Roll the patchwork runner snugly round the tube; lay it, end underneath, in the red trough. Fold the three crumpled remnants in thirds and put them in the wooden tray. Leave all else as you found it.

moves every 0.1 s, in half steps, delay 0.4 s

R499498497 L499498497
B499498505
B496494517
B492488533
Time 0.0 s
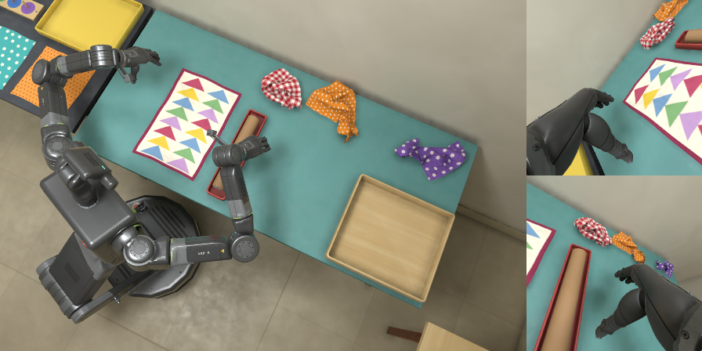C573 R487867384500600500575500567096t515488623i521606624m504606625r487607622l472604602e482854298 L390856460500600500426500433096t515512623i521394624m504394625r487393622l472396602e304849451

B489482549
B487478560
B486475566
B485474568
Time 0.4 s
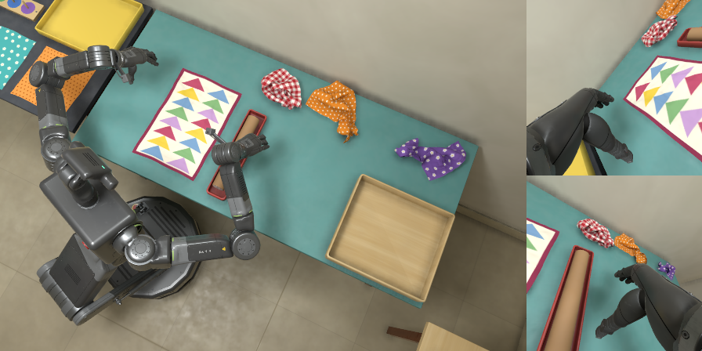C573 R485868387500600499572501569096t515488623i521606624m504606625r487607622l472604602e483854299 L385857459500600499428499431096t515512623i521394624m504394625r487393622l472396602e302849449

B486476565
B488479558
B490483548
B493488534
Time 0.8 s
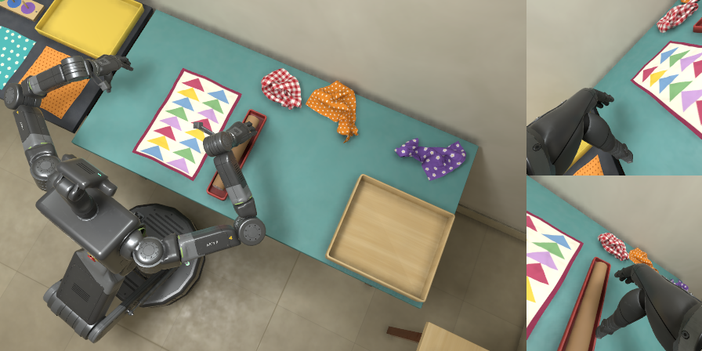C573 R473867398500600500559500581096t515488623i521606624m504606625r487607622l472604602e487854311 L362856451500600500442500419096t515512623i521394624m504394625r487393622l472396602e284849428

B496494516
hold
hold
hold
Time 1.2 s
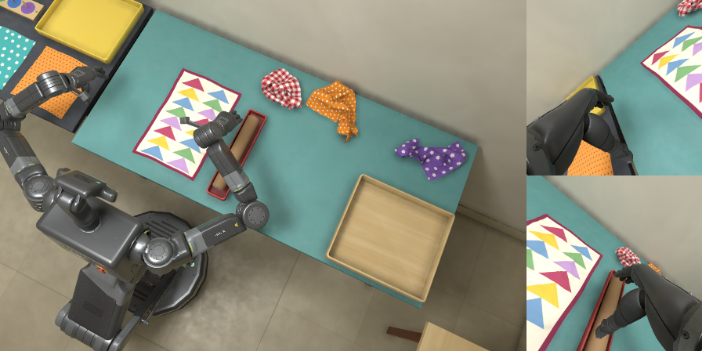C573 R462867407500600500544500590096t515488623i521606624m504606625r487607622l472604602e490854324 L344856441500600500456500410096t515512623i521394624m504394625r487393622l472396602e269849403

hold
hold
hold
hold
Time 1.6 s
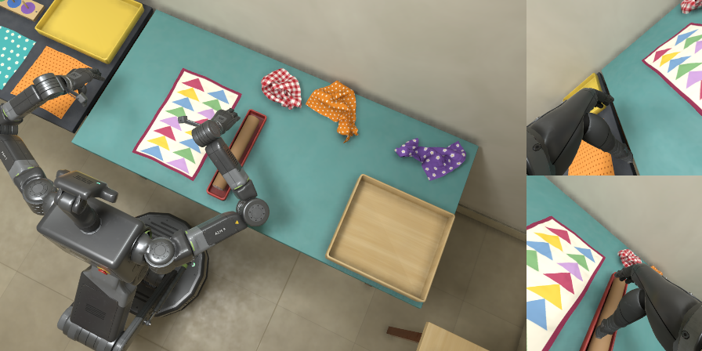C573 R461868408500600499543501590096t515488623i521606624m504606625r487607622l472604602e490854326 L342856440500600500457500410096t515512623i521394624m504394625r487393622l472396602e267849399

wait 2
R496500500501498503500
R488502501501496507500
R480506503501496512500e500504500
R474510506502494517500e501504498
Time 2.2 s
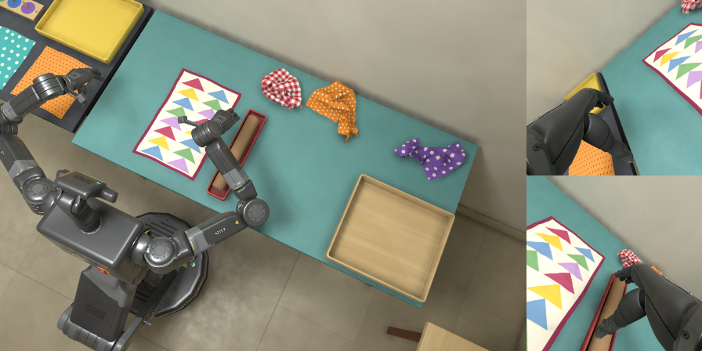C573 R461867407500600500543500590096t515488623i521606624m504606625r487607622l472604602e490854326 L342856440500600500457500410096t515512623i521394624m504394625r487393622l472396602e267849399

R466512509503492524500e499506497
R459510510503492529500e499508497
R450510509502490535500e499510497
R442508510503490540500e500514496
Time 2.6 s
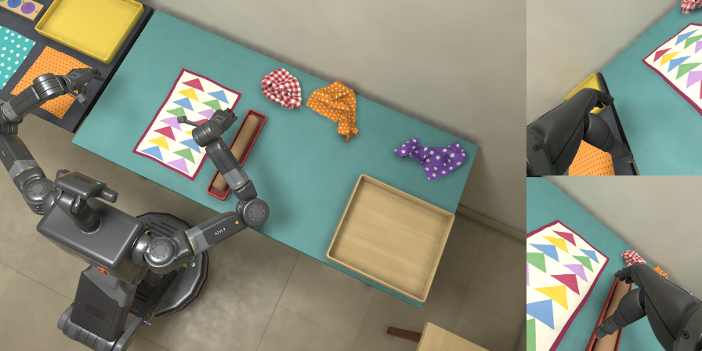C573 R458868408494600500541502591096t515488623i521606624m504606625r487607622l472604602e490854326 L342856440500600500457500410096t515512623i521394624m504394625r487393622l472396602e267849399

R438504510504492548500e500514496
R435496511504492552500e501516494
R433488511505494559500e499518493
R433476511503498565500e499518493
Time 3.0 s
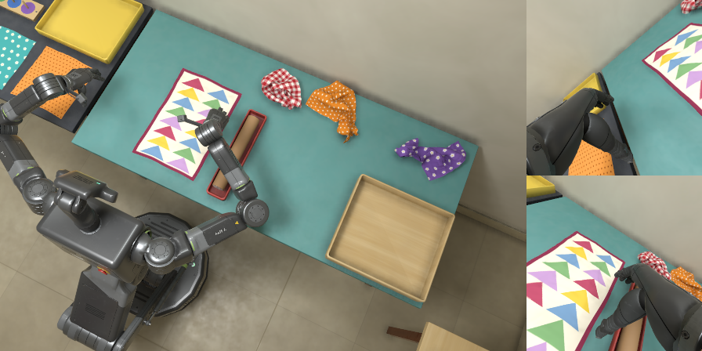C573 R448871411474596500534509594096t515488623i521606624m504606625r487607622l472604602e490855326 L342856440500600500457500410096t515512623i521394624m504394625r487393622l472396602e267849399

R434464512504502573500e498518492
R444454515501504578500e498520492
R456442522501510582500e498522492
R474432527498514588500e498524492
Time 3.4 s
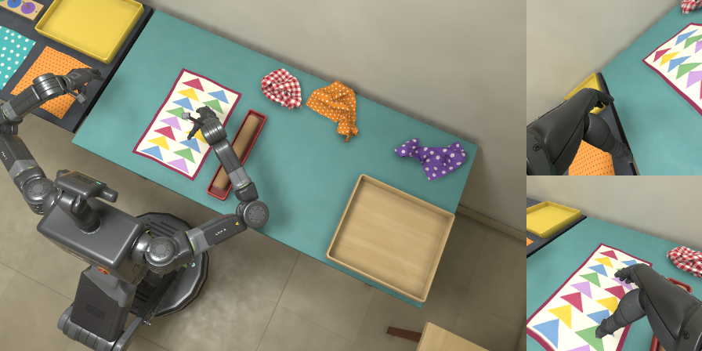C573 R433869413440580500524518595096t515488623i521606624m504606625r487607622l472604602e490858325 L342856440500600500457500410096t515512623i521394624m504394625r487393622l472396602e267849399

R494424533496520593500e498524490
R521422541494526596500e498524487
R550426547490532599500e498524487
R580436554485538603500e496526486
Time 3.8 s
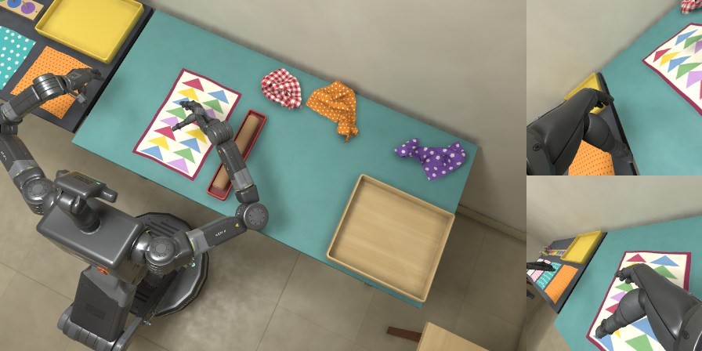C573 R421858417408539504516528595096t515488623i521606624m504606625r487607622l472604602e489862323 L342856440500600500457500410096t515512623i521394624m504394625r487393622l472396602e266849399

R609456559483544604500e496526486
R633478558478546604500e495526488
R627500547476540596500e496520491
R597506536473528588500e496510498
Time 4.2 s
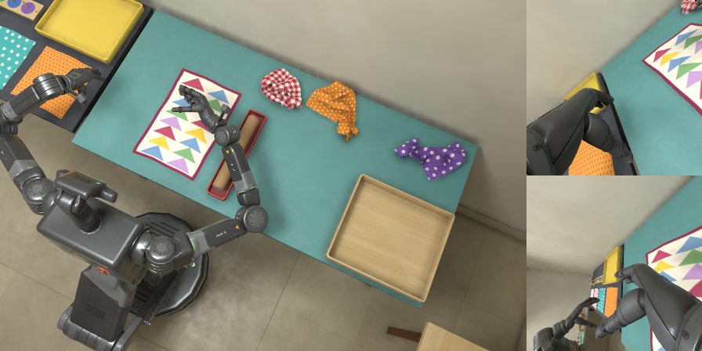C573 R427841427406475522510542590096t515488623i521606624m504606625r487607622l472604602e489866321 L342856440500600500457500410096t515512623i521394624m504394625r487393622l472396602e267849399

R549504522475514575500e500498504
R520504518477504569500
R507512517474500565500
R502522517469500565500
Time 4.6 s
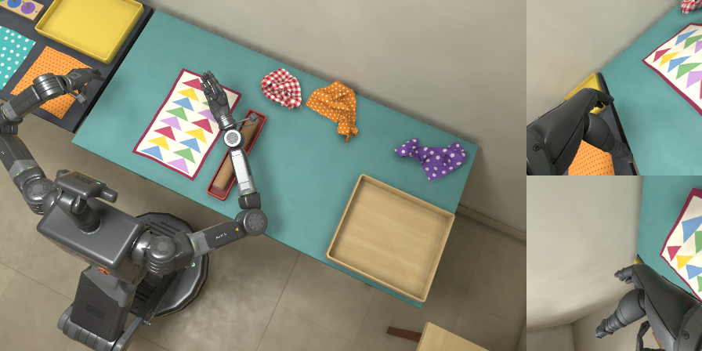C573 R452836439450430551499560580096t515488623i521606624m504606625r487607622l472604602e488871319 L342856440500600500457500410096t515512623i521394624m504394625r487393622l472396602e267849399

R499534515464498563500e502486510
R492544511461498561500e500488509
R484554509458496557500e500490509
R478558507456498556500e499486511
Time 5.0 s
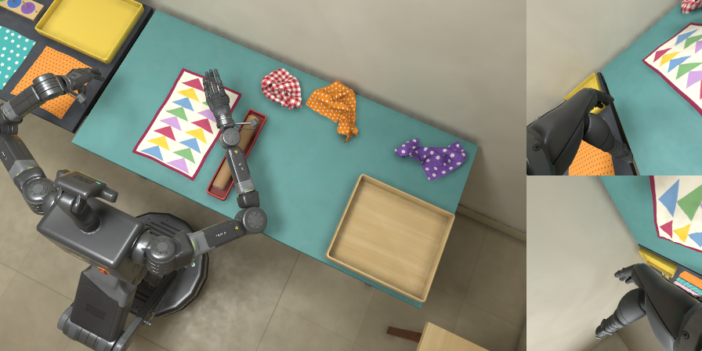C573 R459838444487426566472566569096t515488623i521606624m504606625r487607622l472604602e488870320 L342856440500600500457500410096t515512623i521394624m504394625r487393622l472396602e267849399

R485556503452502556500e501482512
R505534498449512552500e504472514
R530510491449524545500
R543490480451530540500
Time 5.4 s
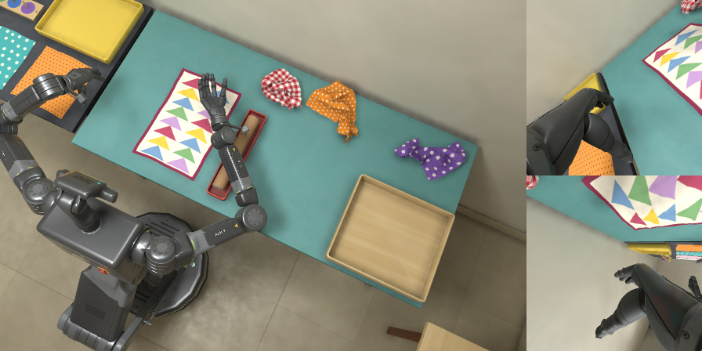C573 R458849448513447584443566550096t515488623i521606624m504606625r487607622l472604602e488868322 L342856440500600500457500410096t515512623i521394624m504394625r487393622l472396602e267849399

R550494470451532540500
R558516456447534549500
R564542444442538557500e506478497
R559554432439538563500e505490491
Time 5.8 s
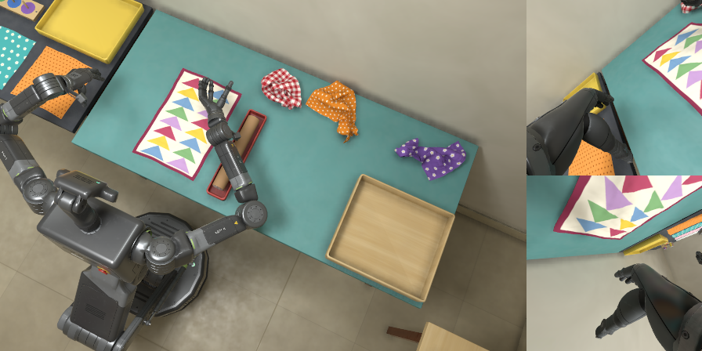C573 R461857448534486593427558536096t515488623i521606624m504606625r487607622l472604602e488864324 L342856440500600500457500410096t515512623i521394624m504394625r487393622l472396602e267849399

R543552423439534563500
R530540419443530560500
R517528418447526556500
R506514421452522551500
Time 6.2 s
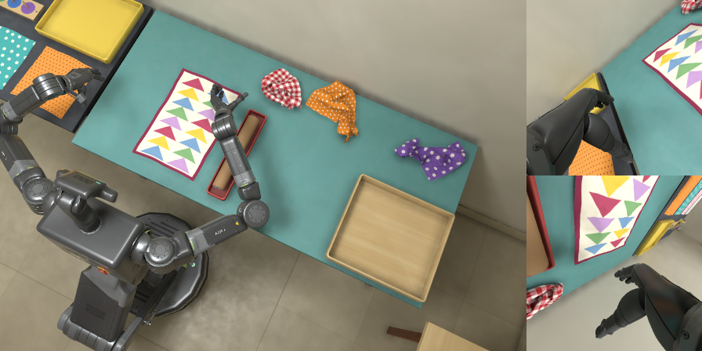C573 R472863438552534579418544535096t515488623i521606624m504606625r487607622l472604602e490857324 L342856440500600500457500410096t515512623i521394624m504394625r487393622l472396602e267849399

R499504422455518546500
R494494426459514542500
R493488433464510537500
R494482440469508533500
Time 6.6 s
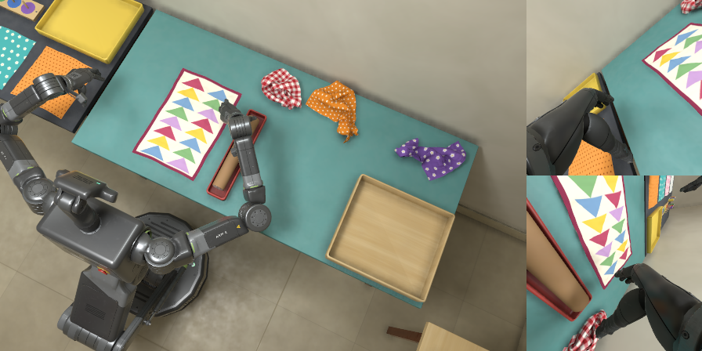C573 R477873421541578547411524539096t515488623i521606624m504606625r487607622l472604602e492855322 L342856440500600500457500410096t515512623i521394624m504394625r487393622l472396602e266848399

R494482444471504530500
R494482452476502523500
R494482460481502519500
R496484469483502514500
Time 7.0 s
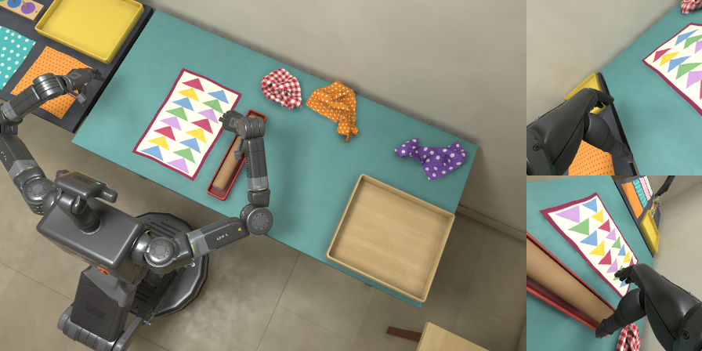C573 R476873407520596521410509543096t515488623i521606624m504606625r487607622l472604602e493853319 L342856440500600500457500410096t515512623i521394624m504394625r487393622l472396602e266848399

R497488476487500511500
R500490484492500507500
hold
R500496496
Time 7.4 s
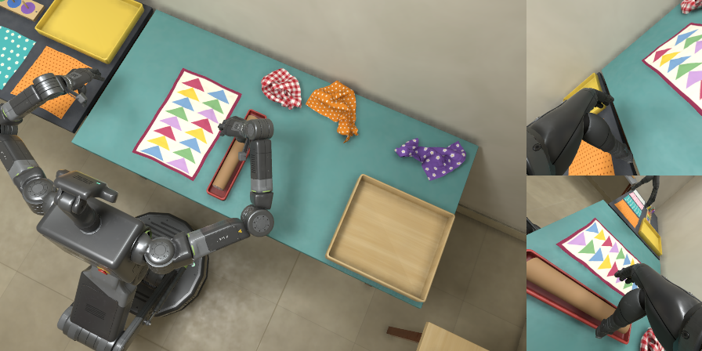C573 R474869397504600505410502543096t515488623i521606624m504606625r487607622l472604602e494852318 L342856440500600500457500410096t515512623i521394624m504394625r487393622l472396602e266848399

hold
hold
hold
hold
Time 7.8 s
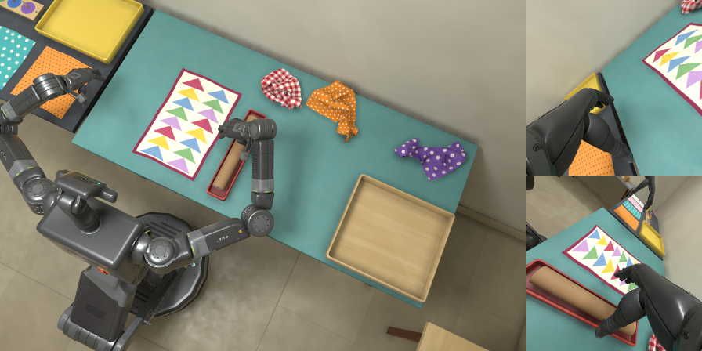C573 R474868394500600500410500543096t515488623i521606624m504606625r487607622l472604602e494852318 L342856440500600500457500410096t515512623i521394624m504394625r487393622l472396602e266848399

hold
R499496497
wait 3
R499504497t500502501i500498501m500498500r500498500l500499501
R499512497t500506502i500497501r500494500l500496502
R499522497t500501500i500498500m500498500r500498500l500499501
R498528499t500505501i500494501m500495500r500495500l500499501
R499530497t500505500i500494500m500495500r500495500
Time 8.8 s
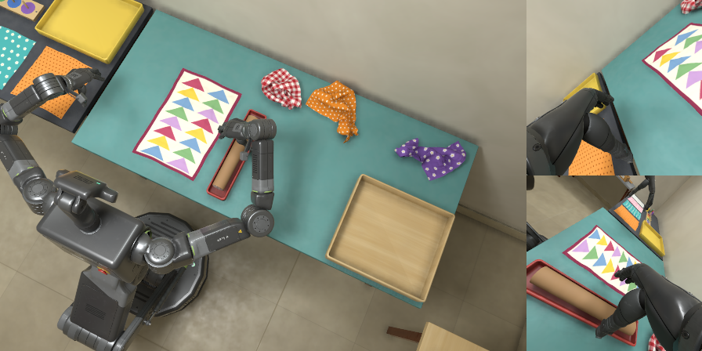C573 R474868394500600500410500543096t515488623i521606624m504606625r487607622l472604602e494852318 L342856440500600500457500410096t515512623i521394624m504394625r487393622l472396602e266848399

R501530498502500501500i500494500m500493500l500497502
R501530498i500496500m500495500r500495500l500496502
R499530497t500504500i500495500m500493500r500495500l500494503
R499530497t500507499i500495500r500495500l501492503
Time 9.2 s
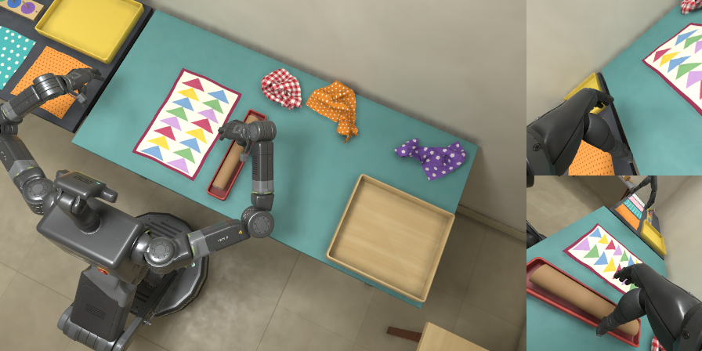C573 R473872394500600500410500543096t515491624i521601625m504603625r488602622l472602603e494854317 L342856440500600500457500410096t515512623i521394624m504394625r487393622l472396602e266848399

R498530499t500493499i500495500m500495500r500495500l501491503
R498528499i500495500m500495500r500495500l500498501
R499524497i500495500m500495500r500495500l500496501
R501518498i500496500m500495500r500495500
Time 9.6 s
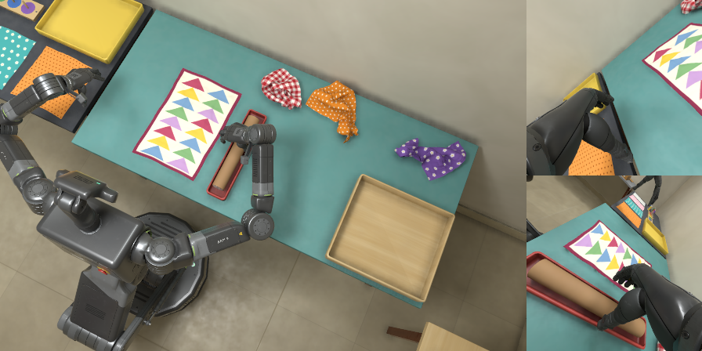C573 R473878394500600500410500543081t515498625i521594625m504595625r488595622l472597606e494857315 L342856440500600500457500410096t515512623i521394624m504394625r487393622l472396602e266848399

R501512498t500506501m500499500
Rt500521503i500491500m500496500
R499500497t500504500i500499500m500498500
Rt500503499
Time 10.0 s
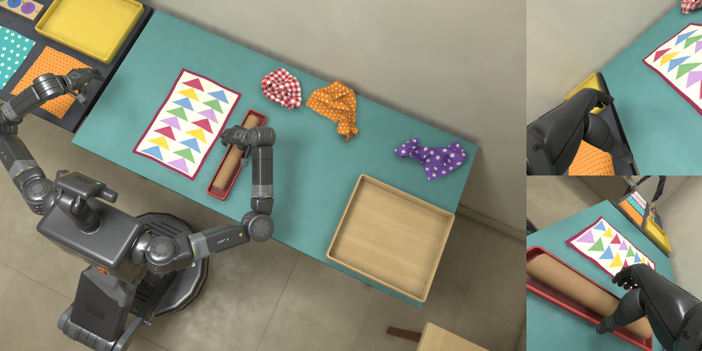C573 R473884394500600500410500543081t515492624i521587625m504588625r488588622l472590609e494860314 L342856440500600500457500410096t515512623i521394624m504394625r487393622l472396602e266848399

Rt500502498
Rt500507499
Rt500506500i500496500m500497500
Rt501521499i500488499m500493499
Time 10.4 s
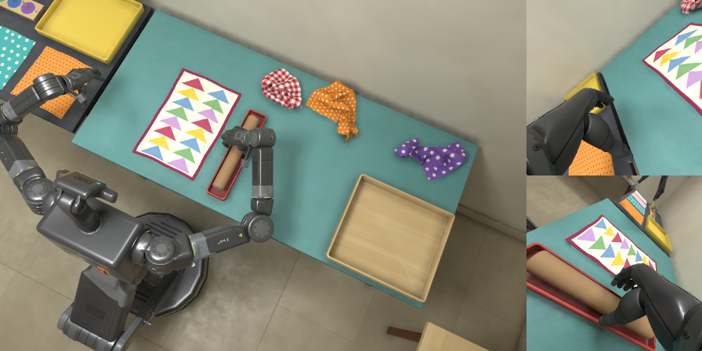C573 R473886394500600500410500543063t515505626i521580625m504584625r488585622l473587609e494861314 L342856440500600500457500410096t515512623i521394624m504394625r487393622l472396602e266848399

Rt500502500i500499500m499500500
Rt500496499i500506500m500503500
Rt499491500
hold
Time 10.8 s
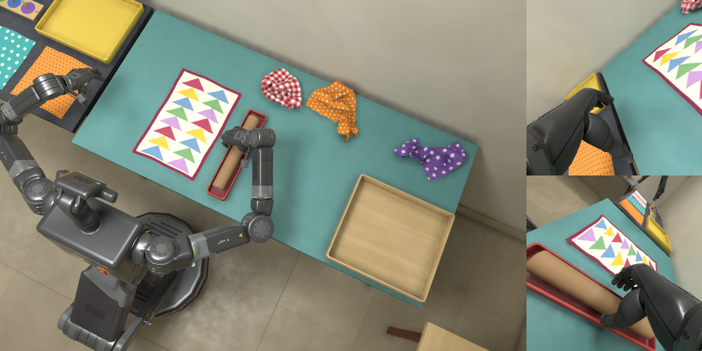C573 R473886394500600500410500543061t515508625i521583625m504584625r488585622l473587609e494861314 L342856440500600500457500410096t515512623i521394624m504394625r487393622l472396602e266848399

R498500499t500498500i500502500m500502500r500501500l500501500
R500504500
R500510500t500498500i500502500m500502500l500502500
R500510500i500501500r500501500l500501500
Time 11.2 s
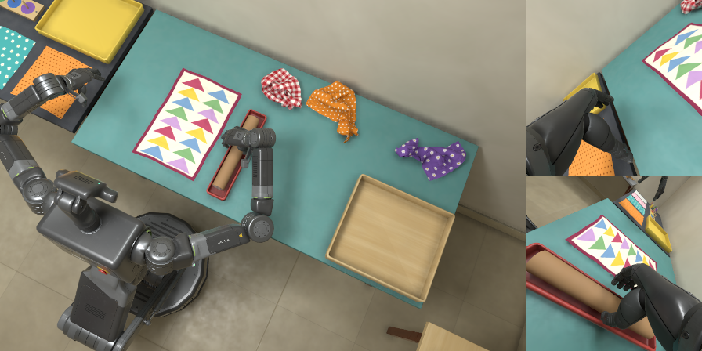C573 R473886394500600500410500544058t515511624i521584625m504584625r488585622l473587609e494861314 L342856440500600500457500410096t515512623i521394624m504394625r487393622l472396602e266848399

R500510500t500498500i500501500m500501500r500501500l500501500
R500510500r500501500
R500510500
R498510499
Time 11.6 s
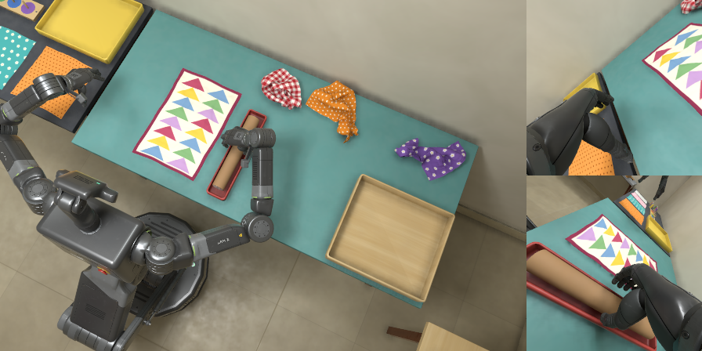C573 R473887394500600500410500544062t515509624i521586625m504586625r488586622l472589609e494861314 L342856440500600500457500410096t515512623i521394624m504394625r487393622l472396602e266848399

R499510497
R499510497
R501510498
R501510498
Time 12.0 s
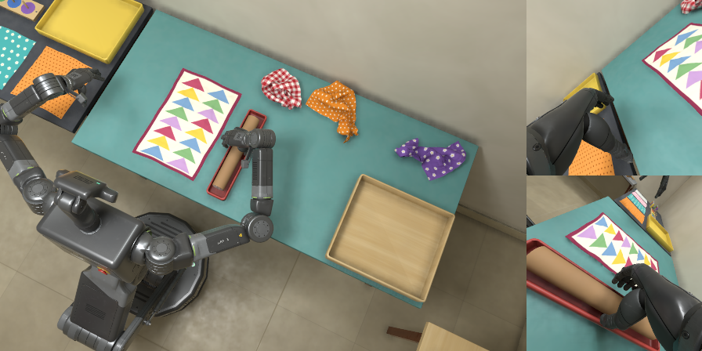C573 R473890395500600500410500543065t515507624i521586625m504586625r488587622l472590609e493862314 L342856440500600500457500410096t515512623i521394624m504394625r487393622l472396602e266848399

R501510498
R499510497
R498506499
R498502499
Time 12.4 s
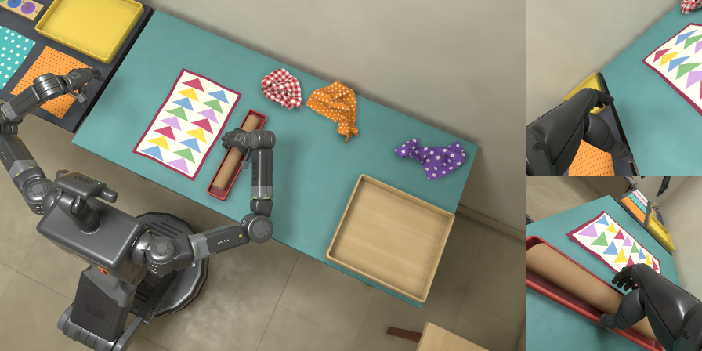C573 R473892395500600500410500543065t515507624i521586625m504586625r488587622l472590609e493863313 L342856440500600500457500410096t515512623i521394624m504394625r487393622l472396602e266848399

R501498498
hold
Rt500501500
hold
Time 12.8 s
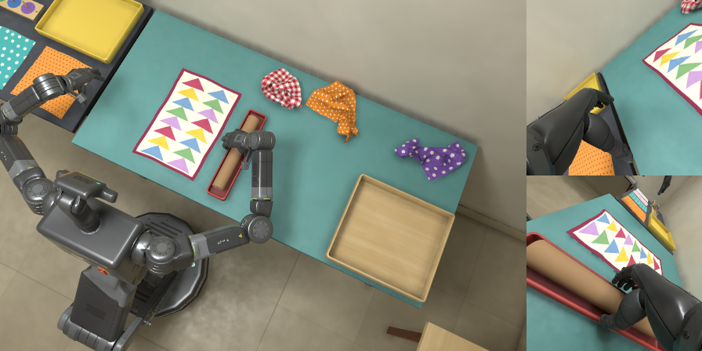C573 R473894395500600500410500544065t515507624i521586625m504586625r488587622l472590609e493864313 L342856440500600500457500410096t515512623i521394624m504394625r487393622l472396602e266848399

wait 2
R498498499t500505500i500495500m500495500r500495500l500496500
Rt500511500i500489500m500489500r500489500l500491500
Rt500512500i500488500m500492500r500488500l500489500
Rt500511500i500488500m500502500r500488500l500490500
Rt500499500i500499500m500500499r500497500l500496500
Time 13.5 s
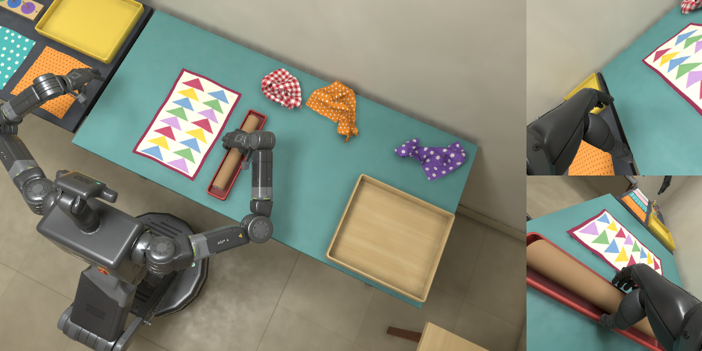C573 R473894395500600500410500544064t515507624i521586625m504586625r488587622l472589609e493864313 L342856440500600500457500410096t515512623i521394624m504394625r487393622l472396602e266848399

Rt500503499i500499499m500499499
Rt500506499m500496500r500501500
Rt500507499i500497499m500496500r500499500l500499500
Ri500495500l500498500
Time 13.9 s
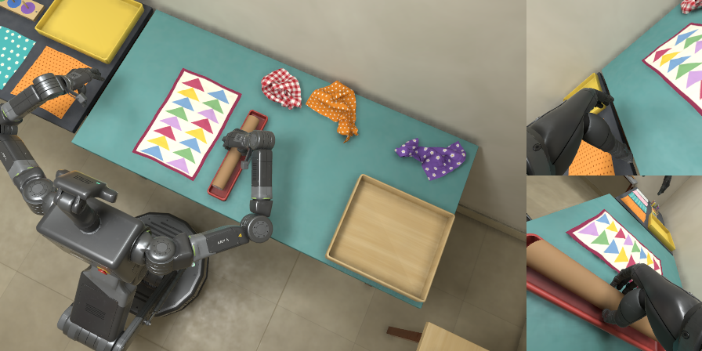C573 R473894395500600500410500543048t515516625i521576626m504582625r488574622l472576610e493864313 L342856440500600500457500410096t515512623i521394624m504394625r487393622l472396602e266848399

Rt501506500m500497500
Rt501507499i500495500l500498500
Rt501508499m500498500
Ri500495500l500498500
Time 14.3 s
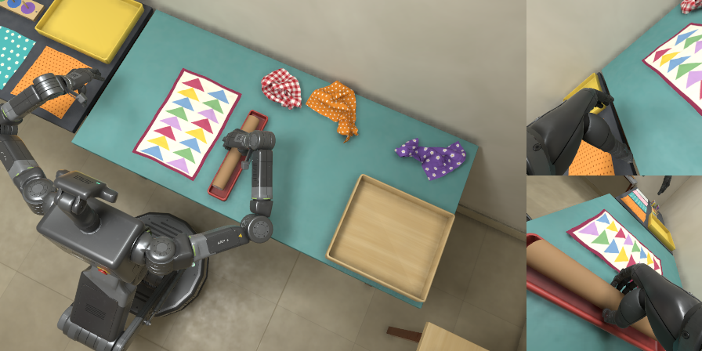C573 R473894395500600500410500544045t515517624i521576625m504578625r488575622l472575609e493864313 L342856440500600500457500410096t515512623i521394624m504394625r487393622l472396602e266848399

Rm500498500
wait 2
R499494497
R499486497
R501476498500500500500
R501468498t500511499i500493499m500497500r500498499l500499500
R498464499
R498464499t500513498i500492498m500497499
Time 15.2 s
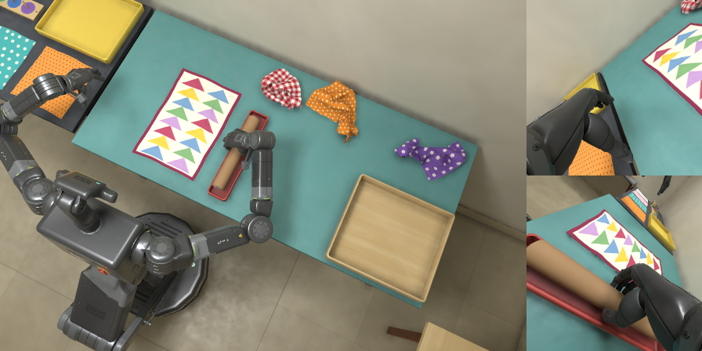C573 R473894395500600500410500543044t515517624i521575626m504576625r488575622l472572609e493864313 L342856440500600500457500410096t515512623i521394624m504394625r487393622l472396602e266848399

R498468499i499491499m500496499l500499500
R501474498
R499478497
R499484497
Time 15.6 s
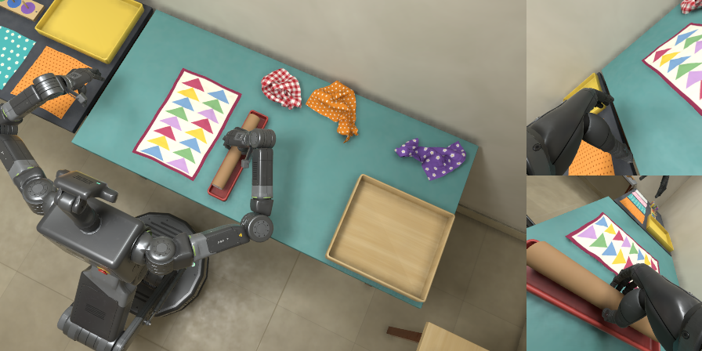C573 R473889395500600500410500543043t515517624i521575626m504576626r488574621l472571609e493862314 L342856440500600500457500410096t515512623i521394624m504394625r487393622l472396602e266848399

R499490497
hold
hold
hold
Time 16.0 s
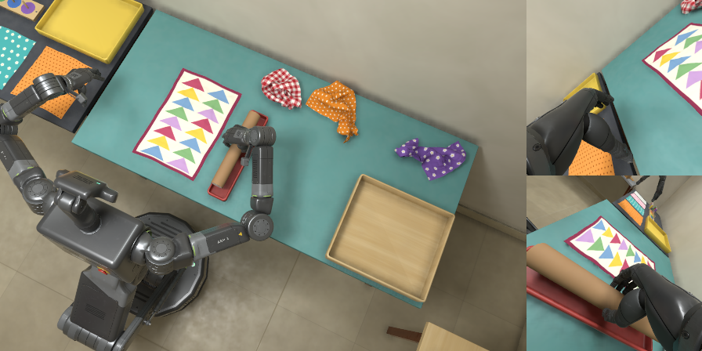C573 R473884395500600500410500544042t515518624i521575626m504575625r487574621l472571609e493860315 L342856440500600500457500410096t515512623i521394624m504394625r487393622l472396602e266848399

R487492502500506500500
R476488507500512500500
R462482511500518500500
R452480513500524500500
R449480514500530500500
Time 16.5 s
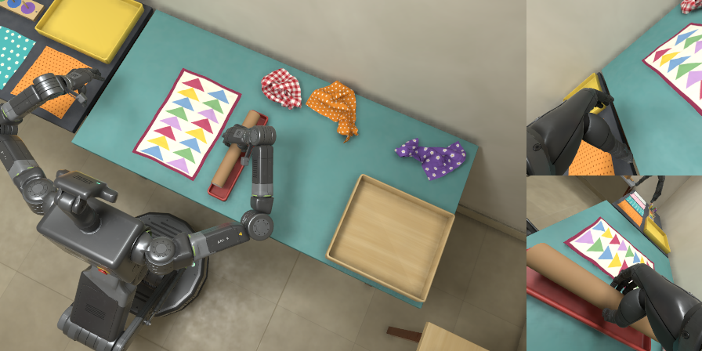C573 R473883395500600500410500543042t515518624i521575626m504575625r487574621l472571609e493860315 L342856440500600500457500410096t515512623i521394624m504394625r487393622l472396602e266848399

R452486513500532500500
R458490511500532500500
R460494510500532500500
R462496511502532501500e500496500
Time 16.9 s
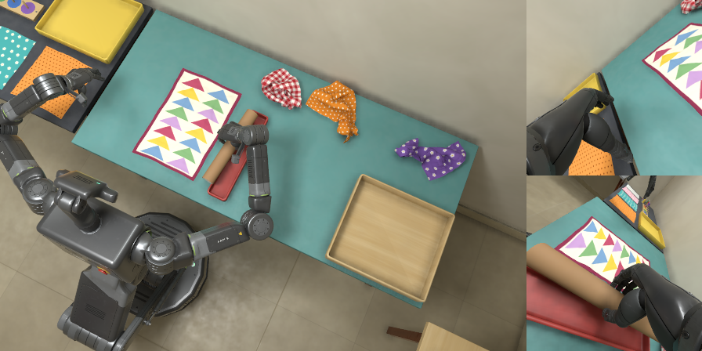C573 R467880397500600500415500553042t515518624i521575626m504575625r487574621l472571609e493860316 L342856440500600500457500410096t515512623i521394624m504394625r487393622l472396602e266848399

R462498511502532501500
R463498510502532501500
R463498510500532500500
R465498511500532500500
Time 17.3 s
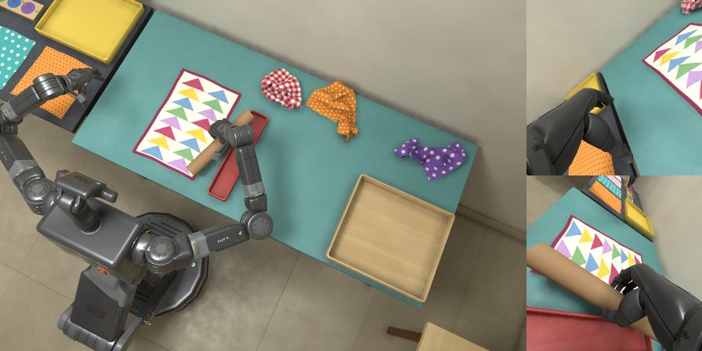C573 R458878400500600499429501571042t515518624i521575626m504575625r487574621l472571609e493860316 L342856440500600500457500410096t515512623i521394624m504394625r487393622l472396602e266848399

R465496511500532500500
R465498511500532500500
R463498510500532500500
R464498508502532501500
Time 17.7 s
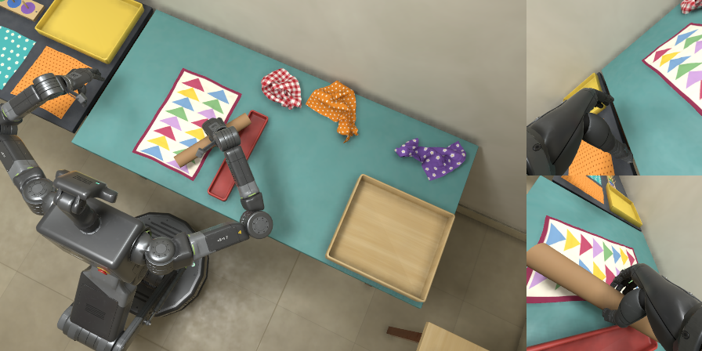C573 R451879402500600500446500584042t515518624i521575626m504575625r487574621l472571609e493859317 L342856440500600500457500410096t515512623i521394624m504394625r487393622l472396602e266848399

R464498508502532501500
R463498510500532500500
R465498511500532500500
R465498511500532500500
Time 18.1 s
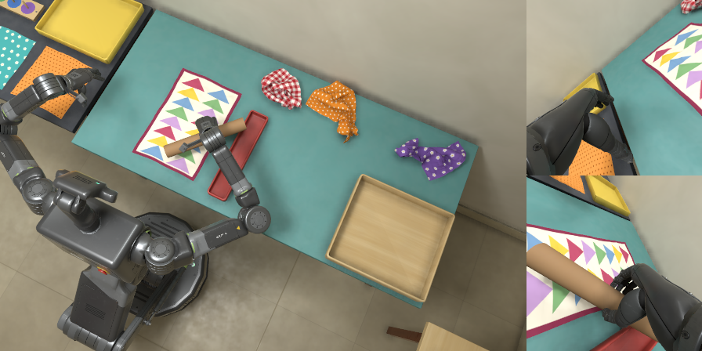C573 R444879405500600499466501594042t515518624i521575626m504575625r487574621l472571609e491859321 L342856440500600500457500410096t515512623i521394624m504394625r487393622l472396602e266848399

R466498509500532500500
R463498510500532500500
R463500510500532500500e472492544
R463502510501532498500
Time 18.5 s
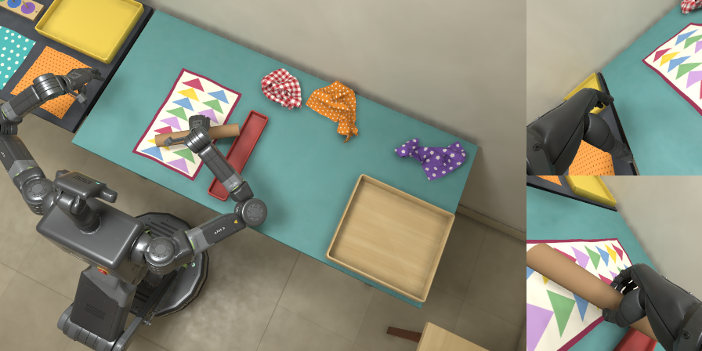C573 R436879407500600500488500599042t515518624i521575626m504575625r487574621l472571609e488860327 L342856440500600500457500410096t515512623i521394624m504394625r487393622l472396602e266848399

R465506511501532498500
R462514511500530500500
R461520513500530500500
R462526511500528500500
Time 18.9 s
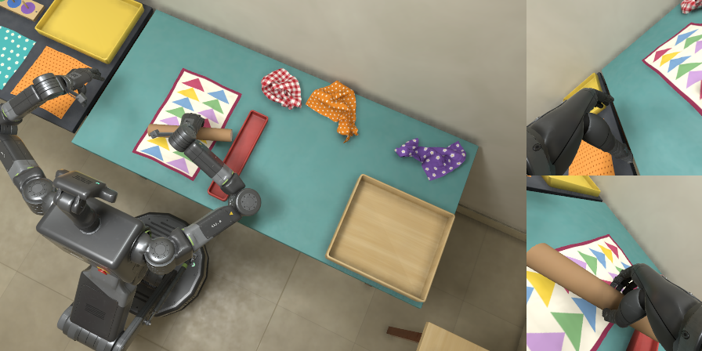C573 R429879409500600500510500599042t515518624i521575626m504575625r487574621l472571609e482859336 L342856440500600500457500410096t515512623i521394624m504394625r487393622l472396602e266848399

R468524510500522500500
R474522506500516500500
R482516504500512500500
Rt500513498i500492498r500500501
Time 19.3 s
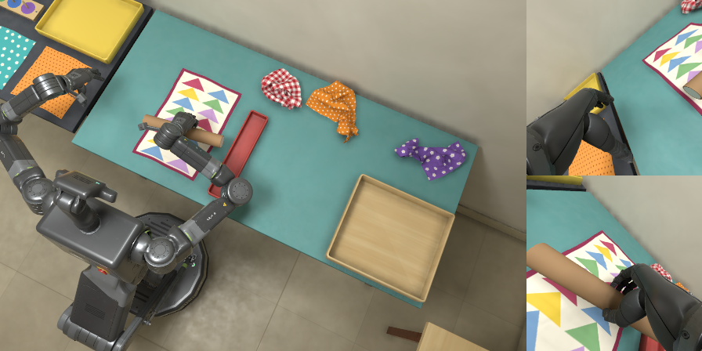C573 R422882412500600500531500595042t515518624i521575626m504575625r487574621l472571609e474860344 L342856440500600500457500410096t515512623i521394624m504394625r487393622l472396602e266848399

R498500499
hold
R501496498502500501500t500513498m500496499r500498499
hold
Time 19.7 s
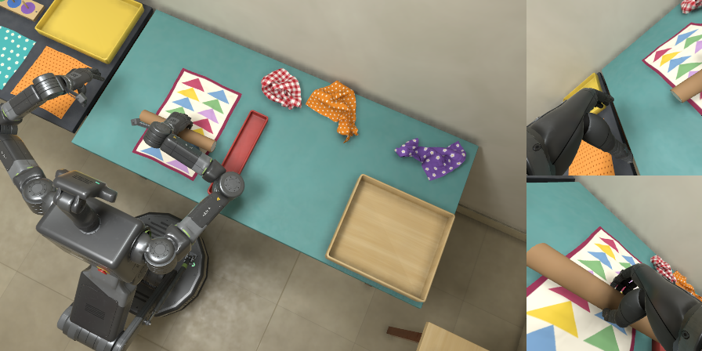C573 R416887414500600499543500590042t515518624i521575626m504575625r487574621l472571609e468862349 L342856440500600500457500410096t515512623i521394624m504394625r487393622l472396602e267848399

hold
R502500496
R502504496
R502508496
